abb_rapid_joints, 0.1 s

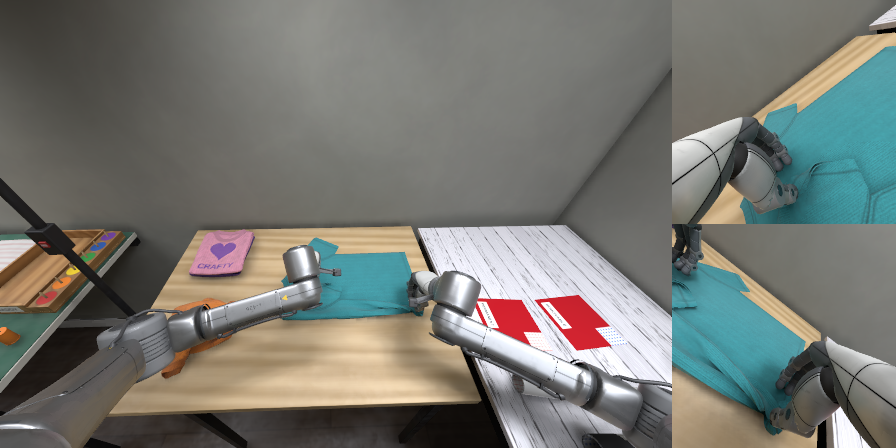R joints 17 50 -47 123 13 -74 63, 538 -252 31, -1 0 -100, 100 0 -1, 27, tips 15 29 134, 25 72 135, 7 72 136, -11 73 131. L joints 41 28 -64 102 13 -82 75, 627 52 32, 0 0 -100, -100 0 0, 28, tips 15 -29 134, 25 -73 135, 6 -73 135, -12 -73 131. Torso joints 748. Base. Camera 140 -4 676, 76 -2 -65, -3 -100 0
T_ROB_R: MoveAbsJ [16.8,50.0,-47.1,123.2,12.6,-74.0,63.2], vmax, fine, tool0;
T_ROB_R: g_MoveTo 26.7;
T_ROB_R: Set_thumb [15.0,29.0,134.4];
T_ROB_R: Set_index [25.2,71.9,135.3];
T_ROB_R: Set_middle [6.5,72.0,135.5];
T_ROB_R: Set_ring [-11.2,72.5,131.1];
T_ROB_L: MoveAbsJ [41.0,27.8,-63.7,102.3,13.0,-81.5,74.8], vmax, fine, tool0;
T_ROB_L: g_MoveTo 27.5;
T_ROB_L: Set_thumb [15.0,-28.9,134.4];
T_ROB_L: Set_index [24.7,-72.5,135.2];
T_ROB_L: Set_middle [6.4,-72.7,135.1];
T_ROB_L: Set_ring [-11.7,-73.3,131.1];
Set_torso [748.1];
Set_base [0.0,0.0,0.0];

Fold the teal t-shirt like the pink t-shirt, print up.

T_ROB_R: MoveAbsJ [16.5,49.5,-47.0,122.3,10.4,-72.4,63.3], vmax, fine, tool0;
T_ROB_R: g_MoveTo 29.7;
T_ROB_R: Set_thumb [14.7,28.2,134.2];
T_ROB_R: Set_index [25.2,73.7,135.4];
T_ROB_R: Set_middle [6.5,73.7,135.5];
T_ROB_R: Set_ring [-11.2,74.3,131.2];
T_ROB_L: MoveAbsJ [41.0,27.7,-64.0,101.2,11.0,-80.0,75.1], vmax, fine, tool0;
T_ROB_L: g_MoveTo 29.4;
T_ROB_L: Set_thumb [14.6,-27.7,134.4];
T_ROB_L: Set_index [24.7,-73.3,135.2];
T_ROB_L: Set_middle [6.4,-73.5,135.1];
T_ROB_L: Set_ring [-11.7,-74.0,131.1];
Set_base [-0.2,0.2,0.0];
